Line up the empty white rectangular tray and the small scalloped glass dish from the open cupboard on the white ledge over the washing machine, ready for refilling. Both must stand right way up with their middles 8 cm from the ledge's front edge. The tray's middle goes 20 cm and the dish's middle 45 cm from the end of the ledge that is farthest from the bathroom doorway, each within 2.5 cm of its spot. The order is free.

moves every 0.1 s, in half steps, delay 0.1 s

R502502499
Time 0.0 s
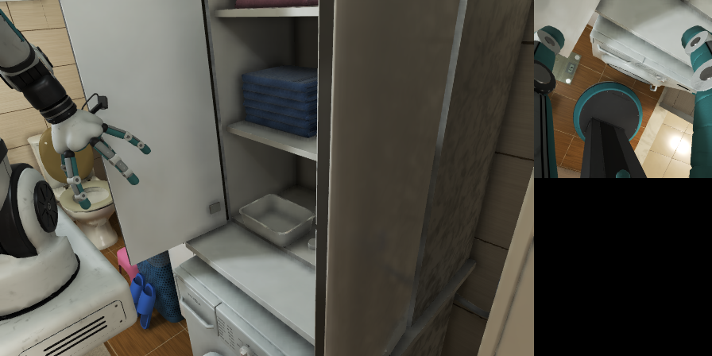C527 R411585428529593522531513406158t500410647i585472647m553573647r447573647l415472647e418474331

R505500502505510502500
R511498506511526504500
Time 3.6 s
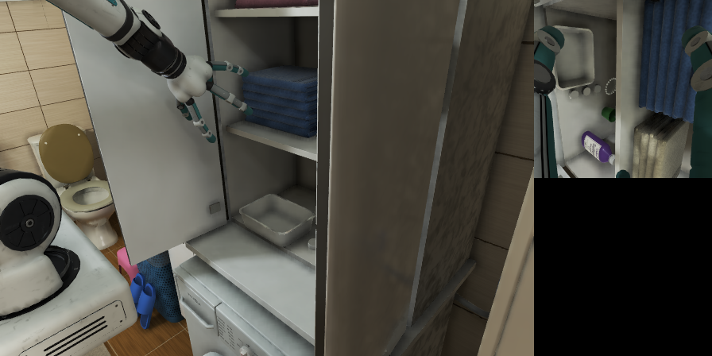C527 R470558462544567561590464475158t500410647i586472647m553573647r447573647l414472647e410473337

hold
hold
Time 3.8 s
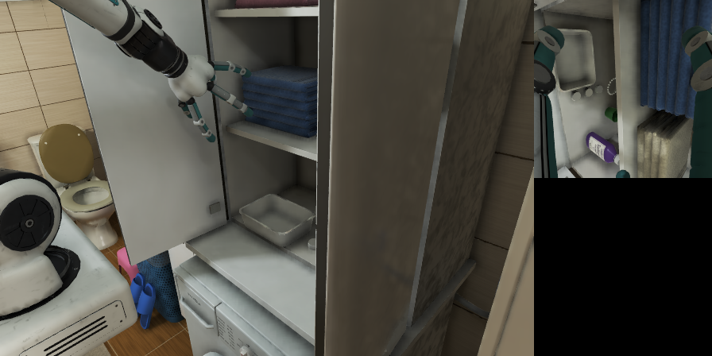C527 R470558462544567560590465473158t500410647i586472647m553573647r447573647l414472647e410473338

hold
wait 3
R501502497
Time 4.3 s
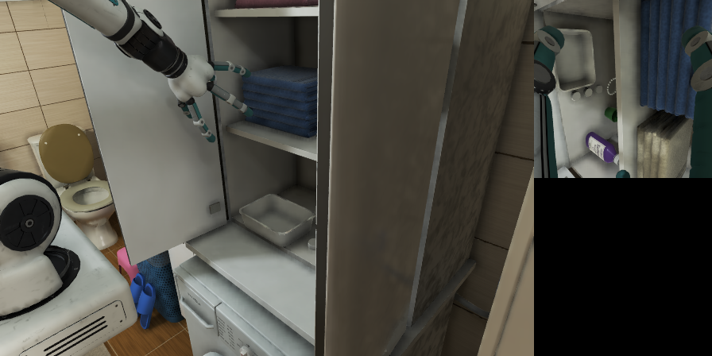C527 R470558461544567560590465473158t500410647i586472647m553573647r447573647l414472647e410473338

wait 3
R500504500
R500510500e500508500
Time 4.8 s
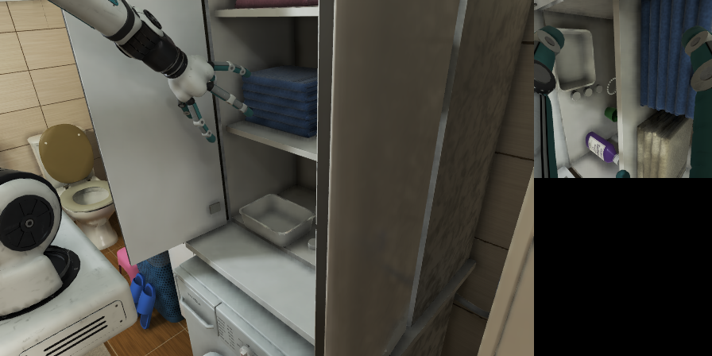C527 R470558461544566560590465473158t500410647i586472647m553573647r447573647l414472647e410473337

R501518497e499516498
R501524497e499524498
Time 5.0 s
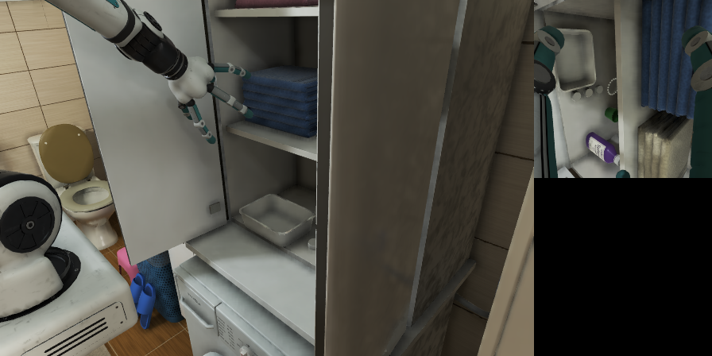C527 R470559462544567560590465473158t500410647i586472647m553573647r447573647l414472647e410474338

R499530498e499530498
R500538500e499538498
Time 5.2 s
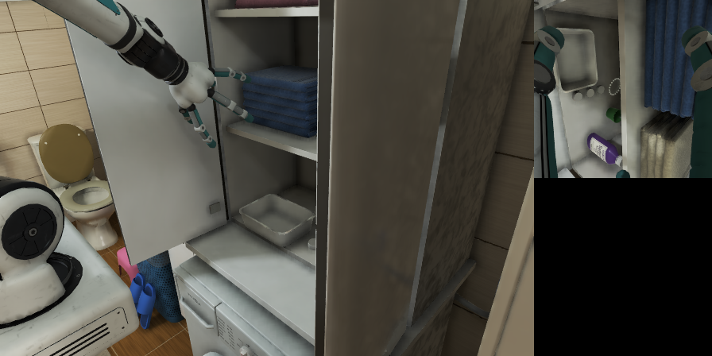C527 R470562461544566560590465473158t500410647i586472647m553573647r447573647l414472647e410476338

R502544499e500542500
R502550499e501542502
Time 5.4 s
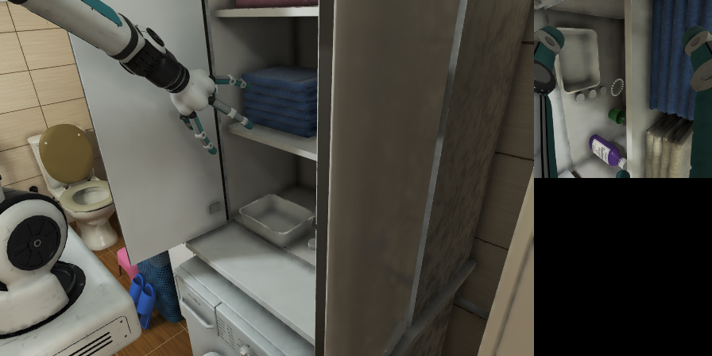C527 R470566461544567560590465473158t500410647i586472647m553573647r447573647l414472647e410480338

R501556497e502540504
R499550498e501540502
